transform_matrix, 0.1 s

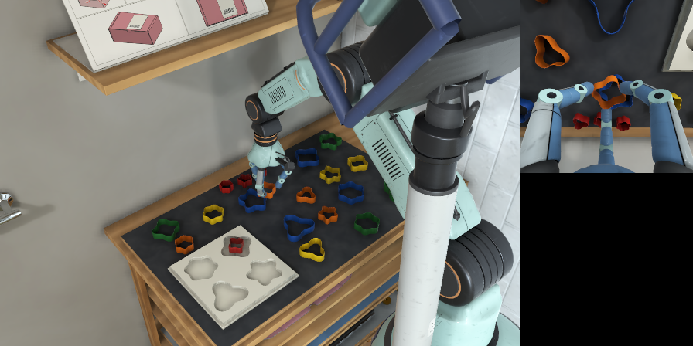R 569 -49 941, 0 0 -100, 49 87 0, 44, tips 0 -29 146, 26 15 146, -26 15 147. Base. Camera -254 628 1823, 62 -49 -62, -64 -77 -3
matrix: -0.869 0.495 0.000 0.569 0.495 0.869 -0.003 -0.049 -0.002 -0.003 -1.000 0.941; gripper: 0.044; thumb: 0.000 -0.029 0.146; index: 0.026 0.015 0.146; middle: -0.026 0.015 0.147
base: 0.000 0.000 0.000

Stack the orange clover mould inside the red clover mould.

matrix: -0.905 0.425 0.000 0.548 0.425 0.905 0.005 -0.002 0.003 0.005 -1.000 0.941; gripper: 0.029; thumb: 0.000 -0.026 0.145; index: 0.022 0.013 0.145; middle: -0.022 0.012 0.146
